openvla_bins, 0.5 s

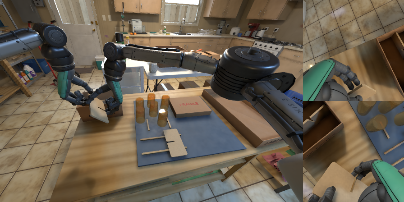R -207 22 431, -73 68 3, 48 49 73, 71, tips 15 4 124, 23 90 125, 6 90 125, -10 43 56, -22 41 51. L -249 -14 438, 49 48 73, 73 -68 -4, 18, tips 15 -30 125, 24 -63 126, 6 -63 126, -10 -41 66, -22 -39 60. Base. Head -14 28. Camera 489, 4 -79 -61

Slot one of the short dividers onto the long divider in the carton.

128 128 128 128 128 128 148 128 128 128 128 128 128 128 128 128 128 128 128 128 128 128 128 128 128 128 128 128 8 128 121 128 128 134 128 128 134 128 128 128 128 128 128 128 128 128 128 128 128
